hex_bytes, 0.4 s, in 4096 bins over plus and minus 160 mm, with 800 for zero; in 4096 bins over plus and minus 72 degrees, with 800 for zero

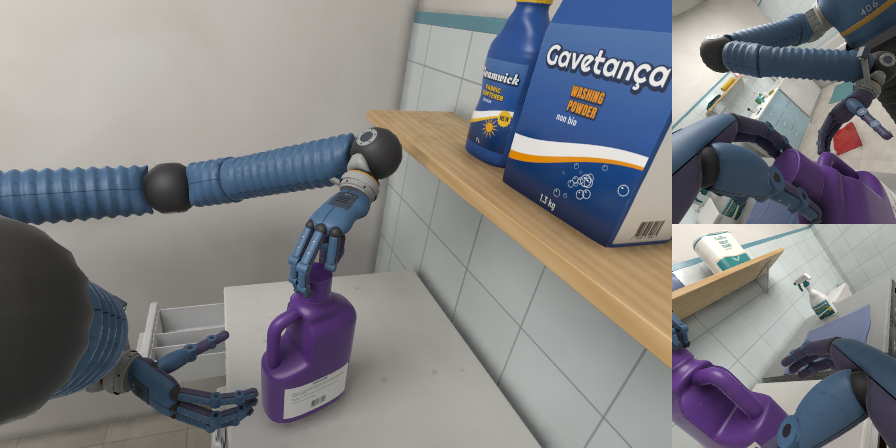R -121 514 454, 87 10 48, 48 0 -88, 116, tips 15 -27 139, 23 111 142, 6 111 142, -11 112 137. L -1 385 514, -13 96 -26, 45 29 84, 55, tips 15 -5 146, 25 -75 143, 7 -75 144, -10 -36 57. Camera 675, 4 48 88, 100 -8 0

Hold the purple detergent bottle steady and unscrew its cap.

8008038007FF8008000008008008008008008008008008008008008008177C38A180080B825A918008008007FA7FC811800800800800800800
